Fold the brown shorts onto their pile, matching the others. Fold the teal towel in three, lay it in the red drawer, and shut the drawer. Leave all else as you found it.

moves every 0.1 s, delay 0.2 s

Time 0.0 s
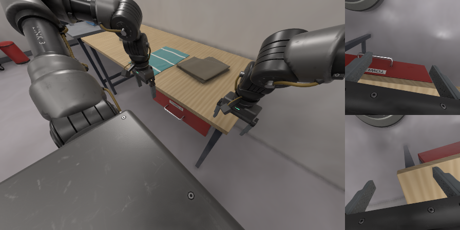C552 R555598312500600500431500572110e577498258 L465596361500600500431500572110e408508347 E546552

hold
E510496
E535484
E568470
E597457
E612450
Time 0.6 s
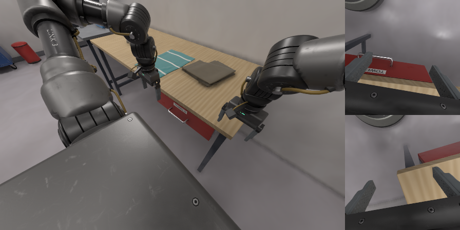C549 R565599304500600500440500580110e580500247 L482597363500600500440500580110e424510356 E553549

E607452
E584462
E550478
hold
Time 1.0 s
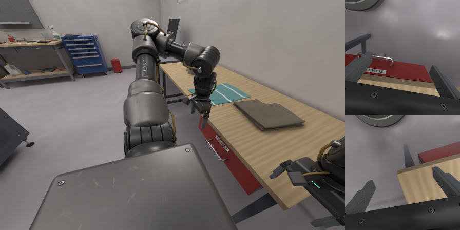C537 R592604264500600500481500598110e581505207 L544602354500600500481500598110e488515374 E579537

hold
hold
hold
hold
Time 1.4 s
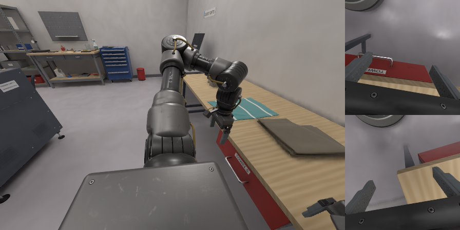C535 R595605256500600500489500599110e579506200 L554603350500600500489500599110e501515374 E584535

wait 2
B500500504
B500500511
B500500519
B500500525
L499500501 B500500531
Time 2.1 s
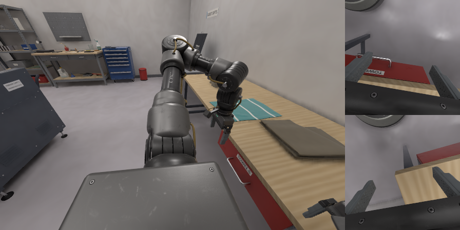C535 R595605256500600500489500599110e579506200 L554603350500600500489500599110e500515374 E584535

B500500538
L499500500 B500500544
R499500501 B500500549
B500500555
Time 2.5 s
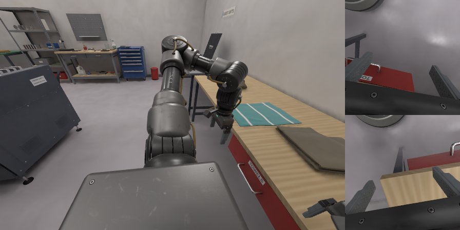C535 R595605256500600500489500599110e579506200 L554603350500600500489500599110e500516374 E584535

B500500560
B500500564
L499499500 B500500569
R500499500 B500500573
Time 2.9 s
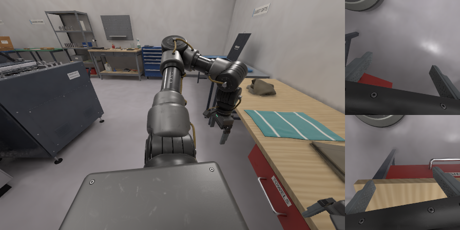C535 R595605257500600500489500599110e579506201 L554603350500600500489500599110e500516374 E584535

L499500500 B500500575
B500500579
B500500581
B500500583
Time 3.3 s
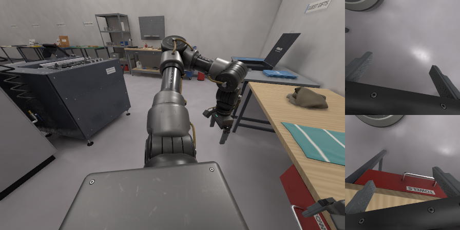C535 R595605257500600500489500599110e579506201 L554603350500600500489500599110e500516374 E584535

R499500500 B500500583
B500500584
B500500585
B500500584
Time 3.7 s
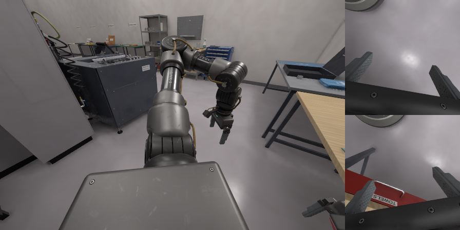C535 R595605257500600500489500599110e579506201 L554603350500600500489500599110e500516374 E584535

B500500583
B500500580
B500500579
B500500577
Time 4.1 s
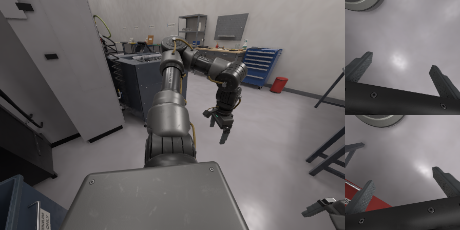C535 R595605257500600500489500599110e579506201 L554603350500600500489500599110e500516374 E584535

B500500573
B500500568
B500500564
B500500560
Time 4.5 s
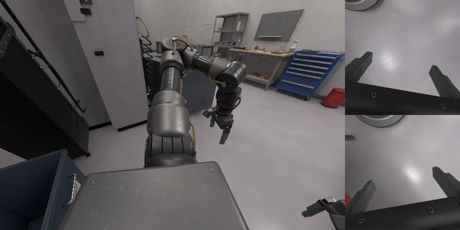C535 R595605257500600500489500599110e579506201 L554603350500600500489500599110e500516374 E584535

B500500556
B500500549
B500500544
R501500498 L501499499 B500500538
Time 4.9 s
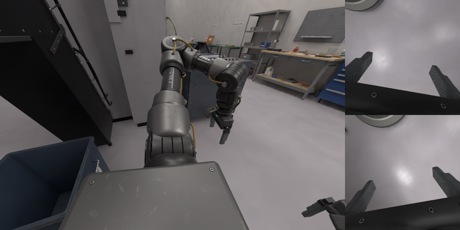C535 R595605257500600500489500599110e579506201 L554603350500600500489500599110e500516374 E584535

B500500531
B500500525
B500500518
B500500511
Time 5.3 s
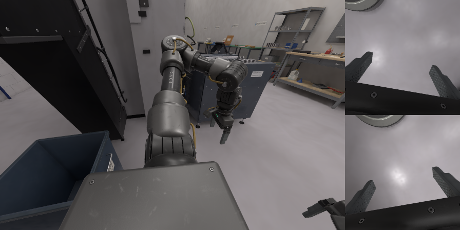C535 R595605256500600500489500599110e579506200 L554603350500600500489500599110e500516374 E584535

R500500499 L501500499 B500500505
B504500501
B512500500
B521500500
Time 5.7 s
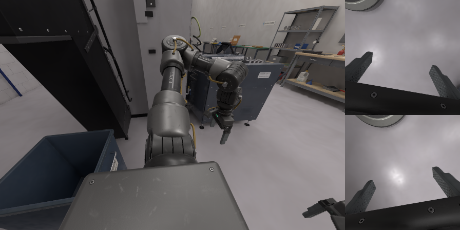C535 R596605256500600500489500599110e580506200 L554603350500600500489500599110e501516374 E584535

B530500500
B538500499
B546500499
B553500500
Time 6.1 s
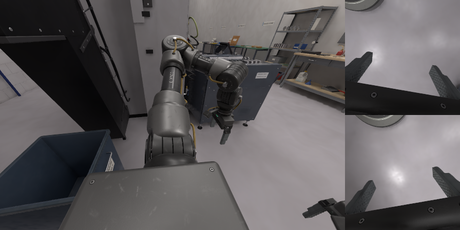C535 R595605256500600500489500599110e580506200 L554603350500600500489500599110e501516374 E584535

B558500500
B562500500
B567500500
B568500501
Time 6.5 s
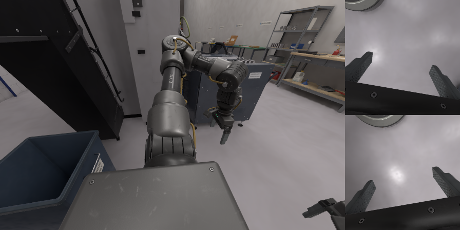C535 R595605256500600500489500599110e580506200 L554603350500600500489500599110e501516374 E584535

B568500500
B570500500
B567500500
B565500500
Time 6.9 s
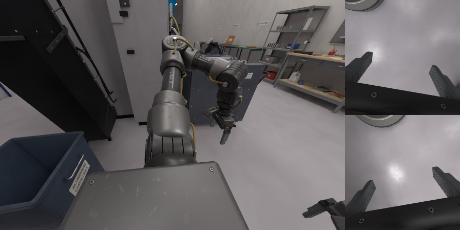C535 R595605256500600500489500599110e579506200 L554603350500600500489500599110e501516374 E584535

B560500500
B556500500
B549500500
B542500500
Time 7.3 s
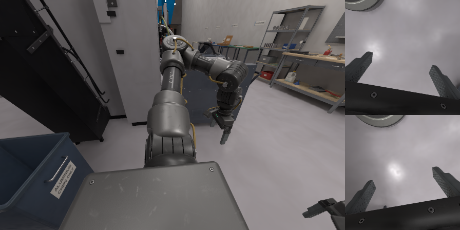C535 R595605256500600500489500599110e579506200 L554603350500600500489500599110e500515374 E584535

B534500500
B526500500
B517500500
hold
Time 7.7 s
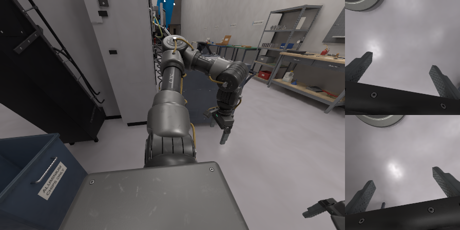C535 R595605256500600500489500599110e579506200 L554603350500600500489500599110e500515374 E584535

hold
hold
hold
hold
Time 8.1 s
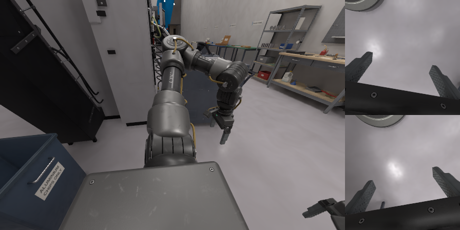C535 R596605256500600500489500599110e580506200 L554603350500600500489500599110e501515374 E584535

hold
E493500
E478500
E456501
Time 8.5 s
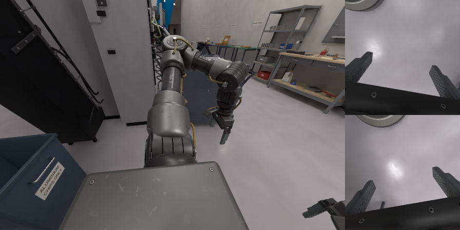C535 R595605257500600500489500599110e579506201 L553603350500600500489500599110e500515374 E584535

E433501
E409502
E388502
E368502
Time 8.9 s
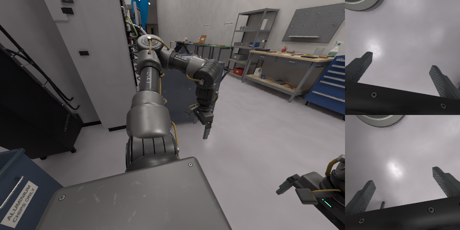C536 R584605280500600500464500593110e582506222 L520603360500600500464500593110e462515369 E569535

E351503
E337503
E327503
E321503
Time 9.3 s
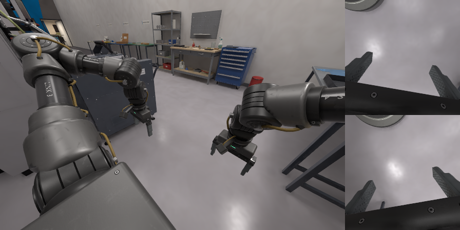C536 R536605319500600500417500556110e568505270 L437603347500600500417500556110e385515322 E534536

E318503
E320504
E324504
E333503
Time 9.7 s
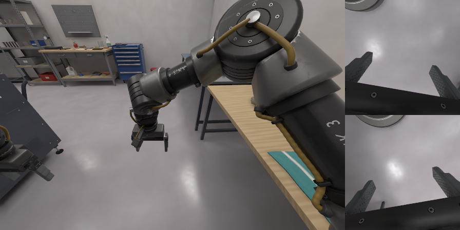C537 R458604317500600500402500481110e515505306 L368602268500600500402500481110e349515212 E489537

E346503
E361502
E380502
E401502
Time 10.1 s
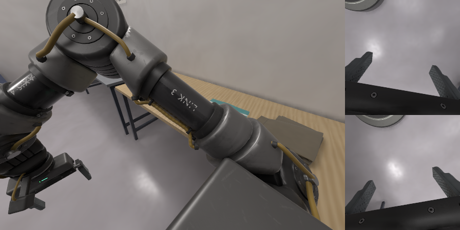C538 R407604269500600500437500422110e458505297 L370602173500600500438500422110e391514118 E449538

E424502
E450501
hold
hold
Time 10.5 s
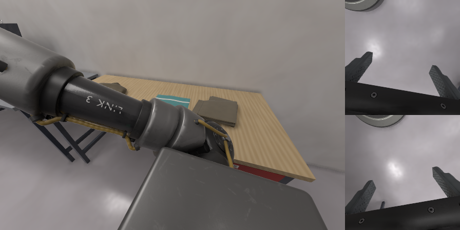C538 R397604232500600500470500404110e434504277 L398602130500600500470500404110e438514086 E427538

hold
hold
hold
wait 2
B501500500
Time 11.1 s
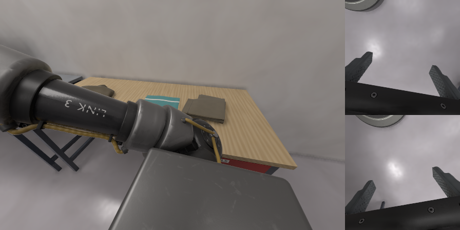C538 R397604228500600500474500403110e432504274 L402602126500600500474500403110e443514084 E425538

B504500500
B509500500
B514500500
B519500500
B524500500
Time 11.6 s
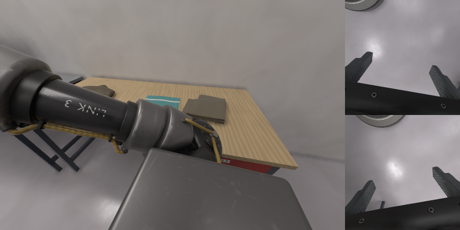C538 R397604228500600500474500403110e431504275 L402602126500600500474500403110e442514085 E425538

B529500501
B534500501
B538500500
B543500500
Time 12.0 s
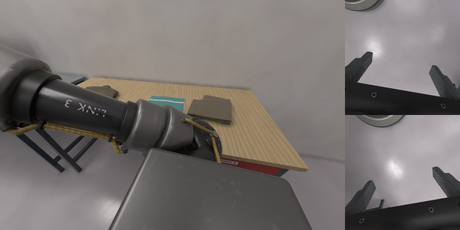C538 R397604228500600500474500403110e430504275 L402602126500600500474500403110e441514085 E425538

B547500501
B551500501
B555500500
B558500500
